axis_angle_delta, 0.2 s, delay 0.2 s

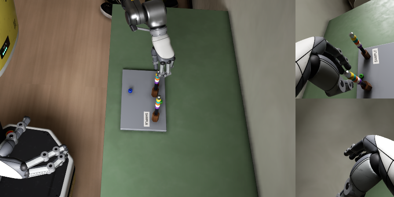R 361 -418 558, 54 84 7, 84 -54 -4, 104, tips 9 -10 133, 25 112 135, 7 113 135, -11 113 131. L 617 161 165, -2 1 -100, -58 82 2, 21, tips 15 -32 134, 26 -70 135, 6 -69 135, -11 -43 71. Base. Camera 586 -930 1444, 0 60 -80, 99 11 9

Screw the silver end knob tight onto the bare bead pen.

right position: 0.0 0.0 0.0; rotation: -0.43 -0.71 -0.56 0.1
left position: -0.1 -0.3 0.0; rotation: 0.00 -0.02 1.00 46.9; gripper: 1.1; thumb: 0.1 -0.5 0.0; index: 0.0 0.6 0.0; middle: 0.0 0.4 0.0; ring: 0.0 0.0 -0.1
base: 0.0 0.0 0.0
